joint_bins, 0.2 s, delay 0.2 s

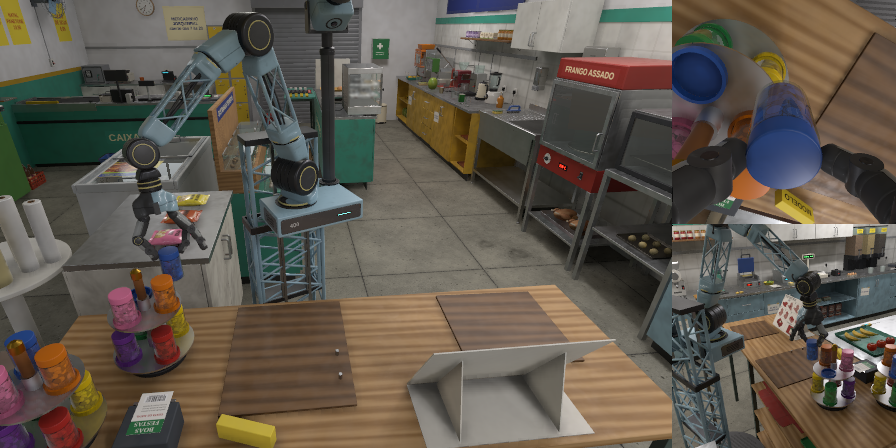R joints 66 13 -6 119 15 48 -172, 277 -490 325, 17 4 -99, -1 100 4, 48, tips 0 -37 176, 30 99 175, 0 34 178, -30 94 176. Torso joints 650. Base. Camera 1375 -521 899, -79 42 -45, 47 88 0

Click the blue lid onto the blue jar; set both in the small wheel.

140 139 137 107 123 137 129 55 128 128 128 128 128 128 128 128 128 128 128 128 129 128 128 128
